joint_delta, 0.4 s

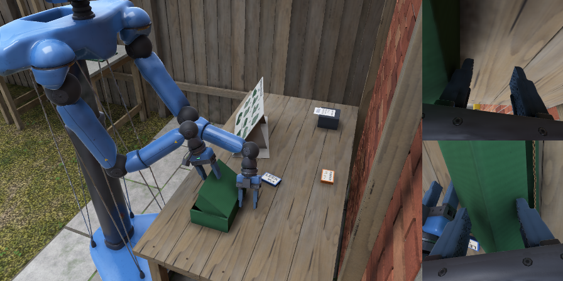R joints -35 11 108 -12 -100 -61, 494 22 156, 38 2 -92, -92 -5 -38, 61. L joints -9 35 50 29 -72 -82, 657 21 53, 16 -49 -86, 99 12 12, 49. Torso joints 705. Base. Camera 968 -911 1057, -37 74 -57, 91 42 -4

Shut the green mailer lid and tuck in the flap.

R483456499462596523499 L500500500500499501501 B500500500
